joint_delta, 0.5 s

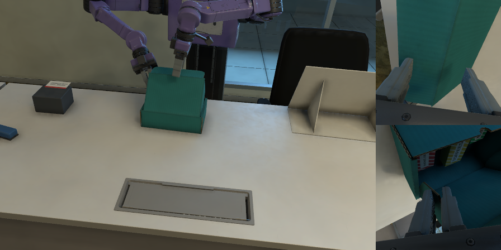R joints 101 61 66 122 -121 -35 83, 545 -117 866, 61 49 -62, -34 87 36, 14. L joints 112 15 74 75 -34 -93 -3, 550 -7 952, 1 -17 -99, 100 7 0, 72. Torso joints 652. Base. Camera 1714 274 1483, -82 -16 -55, -22 97 4

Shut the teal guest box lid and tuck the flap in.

R497502501499497507500508 L494506495518484520500500 B500500500
